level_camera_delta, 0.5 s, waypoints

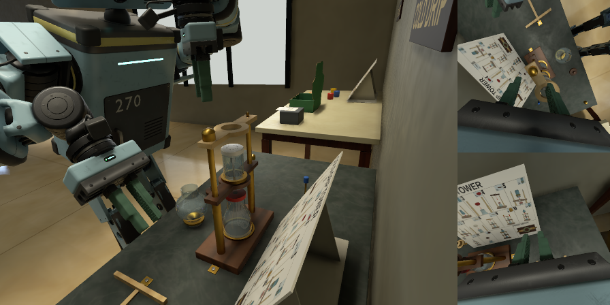R -145 240 321, 57 75 -33, -51 1 -86, 18. L -56 83 507, 0 100 -1, -28 1 96, 51. Base. Camera 519, -3 39 92, 100 7 0

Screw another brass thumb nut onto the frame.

R500499501500500502500 L501500499501500502500
